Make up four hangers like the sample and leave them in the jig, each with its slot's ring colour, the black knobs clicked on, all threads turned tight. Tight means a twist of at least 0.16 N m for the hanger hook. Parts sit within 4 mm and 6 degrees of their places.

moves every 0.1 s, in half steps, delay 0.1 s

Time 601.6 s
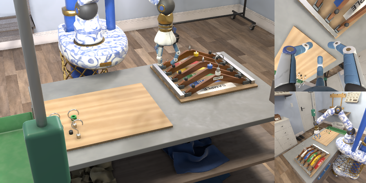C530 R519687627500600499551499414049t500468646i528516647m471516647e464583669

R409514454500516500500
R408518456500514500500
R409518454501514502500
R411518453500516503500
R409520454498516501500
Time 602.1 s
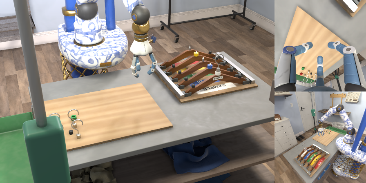C530 R493691614500600500538500407049t500468646i528516647m471516647e453580666

R408520456500514500500
R408518456500514500500
R409518454498514501500
R408518456498516501500
R408518456500516500500
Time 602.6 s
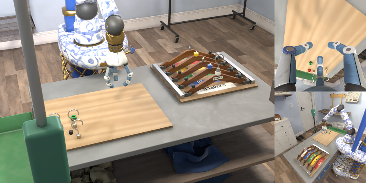C530 R468697602500600500524500403049t500468646i528516647m471516647e444582660

R408516456500514500500
R408518456500514500500
R409518457498516501500
R408516459498516501500
R409516457498514501500e455526473
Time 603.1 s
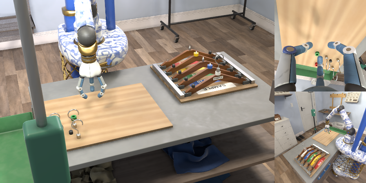C530 R444701591500600501511501401049t500468646i528516647m471516647e434587653

R419518462500514500500e459528475
R434522467500512500500
R459530480498510501500
R479536492498508501500
R493522498
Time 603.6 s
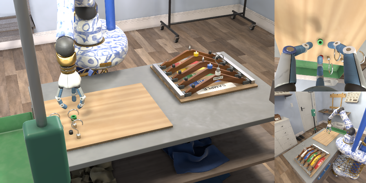C530 R424709582500600501498501400049t500468646i528516647m471516647e425594645

R500506500
hold
hold
hold
R500520500t500505500i495497500m506498500
R502542499
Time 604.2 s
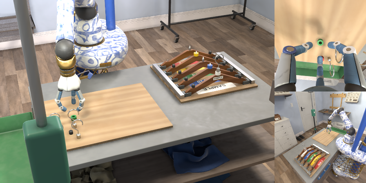C530 R424711582500600500497500400049t500468646i528516647m471516647e425596644

R502550499t500505500i495497500m506497500
R500544500t500505500i495497499m505497499
R500532500t500505500i495497499m505497499
R500520500t500505500i495497500m505497500
R500508500t500505500
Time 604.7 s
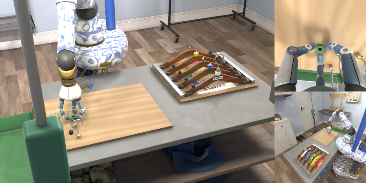C530 R424722581500600500497500400032t500476646i521512646m479512647e425602639

Rt500505500i496498500m504497500
Rt500505500i496498500m505497500
Rt500505500i496497500m505497500
Rt500501500i499500500m501499500
Rt500503498i495497497m505497497
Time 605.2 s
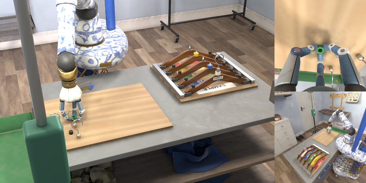C530 R424723581500600500497500400020t500482647i516509647m485509647e425603639

R501498502t500506496i491495495m509495494
R508480506t500509496i489493494m512493493
R520460514500498500500i490494495m510494494
R545462527500492500500
R567476540500488500500m509494495
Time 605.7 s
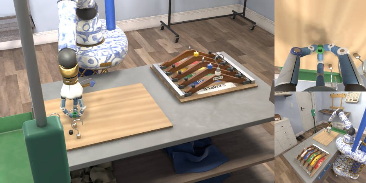C530 R426719583500600500498500400018t500483646i515509646m486508646e426599641

R579482548500488500500
R586484552500486500500
R590484554502484499500
R589482552502484499500
R587482554501486502500
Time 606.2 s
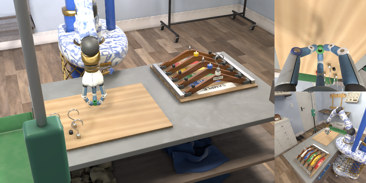C530 R448713596500600499511499401018t500483646i515509646m486508646e437590649

R590484554501486502500
R590484554502484499500
R587482554502484499500
R586482552502486499500
R589484552502486499500
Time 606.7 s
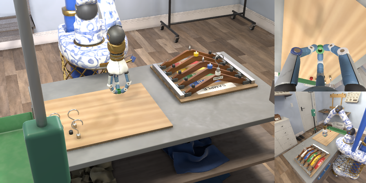C530 R473709611500600500525500403018t500483646i515509646m486508646e449584658

R590484554500484500500
R587484554500484500500m508493496
R587482554502486499500
R589482552502486499500
R589482552500484500500
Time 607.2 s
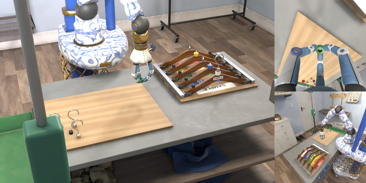C530 R498704626500600500539500408018t500483646i515509646m485508646e459582666

R589484552500484500500
R589484552502486499500
R587484554502486499500
R587484554500484500500
R589482552500484500500e538516510
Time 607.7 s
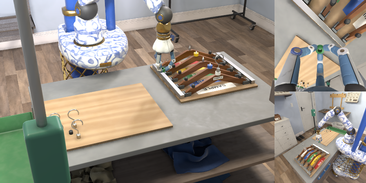C530 R523699641499600500552500414018t500483646i514509646m485508646e469584672

R589482552502486499500
R589482552500486497500
R589484555499484498500t500509496i492493495
R589484555500484500500
R589484552502484499500
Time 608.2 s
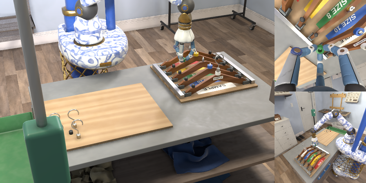C530 R548694656499600500564500423018t500483646i514509646m485508646e481590676

R585484551500486497500
R574490544499488498500
R559498536500488500500
R538514522502490499500
R518524511500492497500
